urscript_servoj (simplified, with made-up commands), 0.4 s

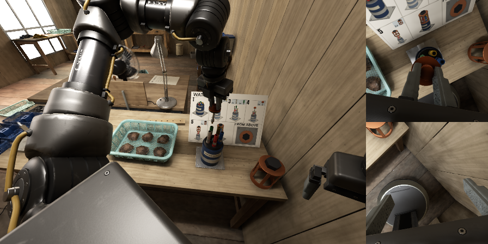R joints 159 4 -122 131 -47 36 -158, 369 -126 359, 19 -23 -95, 6 -97 25, 110. L joints 133 35 -113 115 -73 15 -16, 530 240 343, 32 -2 -95, -8 -100 0, 20. Torso joints 668. Head 40 41. Camera 115 54 632, 58 49 -65, 64 -76 0
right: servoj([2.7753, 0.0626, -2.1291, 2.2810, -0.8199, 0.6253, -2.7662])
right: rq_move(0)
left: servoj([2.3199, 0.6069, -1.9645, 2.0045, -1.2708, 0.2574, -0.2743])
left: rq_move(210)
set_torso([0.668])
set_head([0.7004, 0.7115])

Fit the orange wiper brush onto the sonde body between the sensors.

right: servoj([2.7734, 0.0622, -2.1294, 2.2820, -0.8192, 0.6227, -2.7650])
left: servoj([2.2258, 0.5577, -1.9813, 2.0391, -1.2129, 0.1495, -0.2028])
left: rq_move(254)
